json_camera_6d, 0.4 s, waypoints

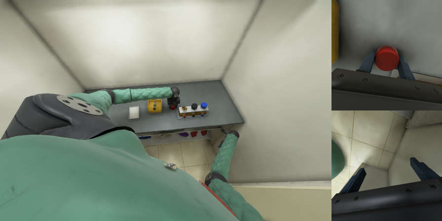R 572 326 1107, 1 56 83, 78 -52 35, 110. L 69 -32 1065, 0 56 83, 99 -11 8, 51. Base. Head 34 55. Camera 1678, 0 -56 -83
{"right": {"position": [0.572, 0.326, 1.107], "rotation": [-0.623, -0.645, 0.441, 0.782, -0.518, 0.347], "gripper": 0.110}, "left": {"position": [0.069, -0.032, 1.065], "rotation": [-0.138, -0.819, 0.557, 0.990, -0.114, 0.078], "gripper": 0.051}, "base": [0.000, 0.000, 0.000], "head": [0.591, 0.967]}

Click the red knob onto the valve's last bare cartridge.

{"right": {"position": [0.572, 0.326, 1.107], "rotation": [-0.623, -0.645, 0.441, 0.782, -0.518, 0.346], "gripper": 0.110}, "left": {"position": [0.079, -0.053, 1.021], "rotation": [-0.138, -0.819, 0.556, 0.990, -0.114, 0.078], "gripper": 0.041}, "base": [0.000, 0.000, 0.000], "head": [0.590, 0.967]}
